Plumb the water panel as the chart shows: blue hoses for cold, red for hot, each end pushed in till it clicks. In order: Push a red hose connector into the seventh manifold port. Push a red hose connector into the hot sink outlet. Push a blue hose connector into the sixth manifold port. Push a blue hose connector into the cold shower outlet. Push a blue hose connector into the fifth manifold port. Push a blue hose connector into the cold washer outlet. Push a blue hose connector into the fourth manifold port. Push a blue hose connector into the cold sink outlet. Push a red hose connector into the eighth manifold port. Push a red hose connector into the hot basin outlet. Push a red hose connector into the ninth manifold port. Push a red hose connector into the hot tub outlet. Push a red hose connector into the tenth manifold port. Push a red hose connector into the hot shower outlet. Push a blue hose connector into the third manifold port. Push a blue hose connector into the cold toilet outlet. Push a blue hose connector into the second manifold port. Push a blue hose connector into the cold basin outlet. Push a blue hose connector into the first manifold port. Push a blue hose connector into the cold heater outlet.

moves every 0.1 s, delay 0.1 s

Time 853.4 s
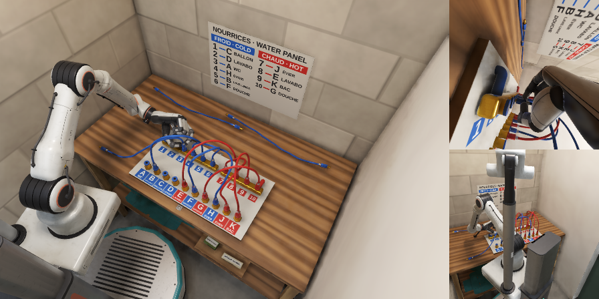C554 R448763444542543420591487540000t521551655i525582658m509564589r486560580l469559572e379649423

hold
R500507498500500501500
R500501499498500505500
R501497500497500509500
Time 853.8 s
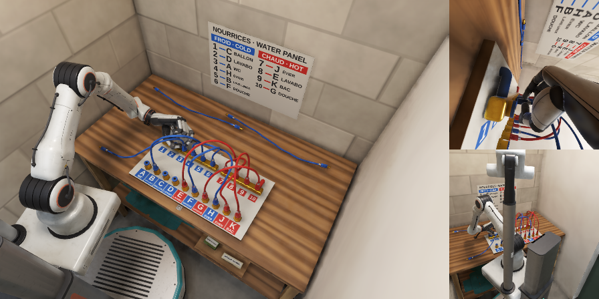C554 R448764444542543420590486540000t519552654i525582658m509564589r486560580l469559572e378651425

R501496500
R500496500499500502500
R500497500
hold
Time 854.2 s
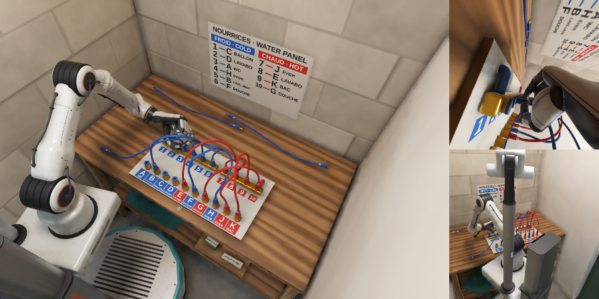C554 R448764444539543419591494541000t521551655i526581658m509564589r486560580l469559572e379649423

R500498500
R500502500
R500505500
R500503500
R500500499
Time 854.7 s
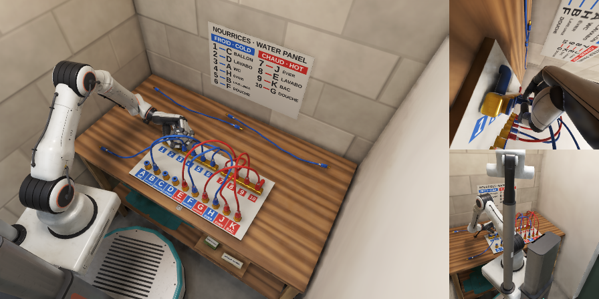C554 R448764444539543419591494541000t521551655i525581658m509564589r486560580l469559572e379649423

R500499499
hold
Rt505523487r499501499
hold
Rt504518490i504482489
Rt501506497i501494497r501500500
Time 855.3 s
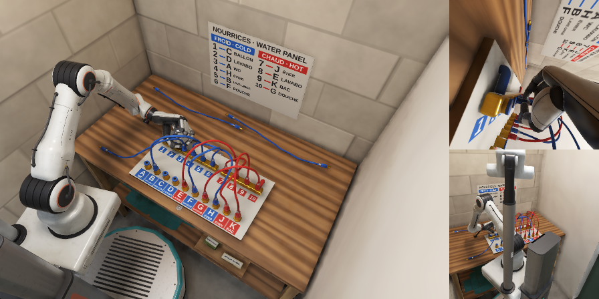C554 R448764444539543419591494541000t521551655i526581658m509564589r485561579l469559572e379649423

R500501500t499499500i499500500
R499503500t499498500i498502500
R499501500t501498500i499503500
R498498501t501497500i499503500
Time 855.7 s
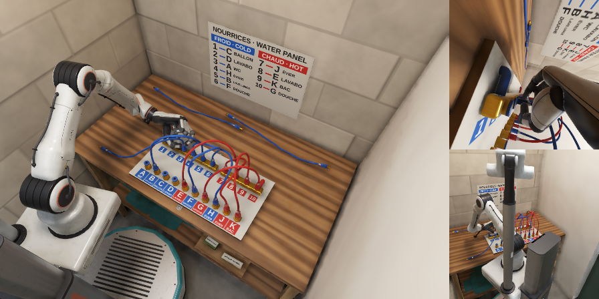C554 R448764445539543419591494541002t521550655i526582658m509564589r486560580l469559572e379649423

R497494504t501494500i498506500m500499505r499499502l500499502
R496491509501499500500t502496500i499505499m500498510r499497509l500499505
R495489513503497499500m500498511r499499507l500498504
R493487518506491499500t502500500i500501499m500500508r500499504l501498507
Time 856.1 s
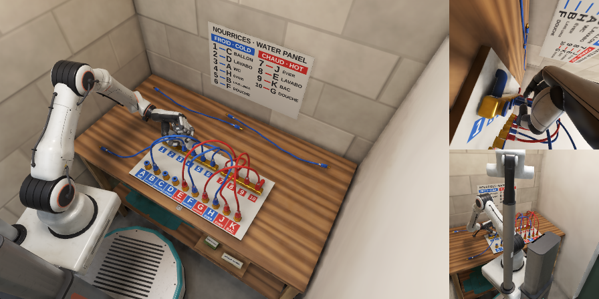C554 R447762448540544420591493542009t523545655i525588657m509562597r486558585l469558576e378649423

R491486523510486499500m500499505r500500503
R489486525514481500500m500500503l500501504
R489488524518477502500m499500503r500500503l501500502
R488487520520475505500r500500503l501500502
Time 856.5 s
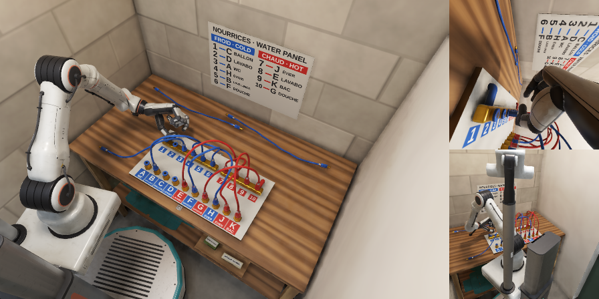C554 R443757459557555440579484560009t524545655i525589657m509561604r486558590l469557582e373640417

R487485516521476508500r500500503l501498502
R488485511521479511500l500499501
R489484507521482514500r500499502l500499501
R489484504520486516500
